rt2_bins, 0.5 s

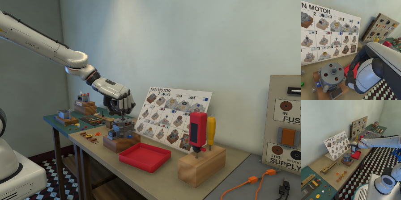R 484 -195 160, 22 2 -97, 48 -87 9, 0, tips 24 55 155, 26 77 157, 9 62 97, -14 58 86, -31 57 78. Base. Camera -80 -742 366, 81 56 -17, 57 -82 -1

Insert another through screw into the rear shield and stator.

0 126 132 117 134 128 128 255 128 128 128 128 128 128 128 128 128 128 128 128 128 128 128 128 128 128
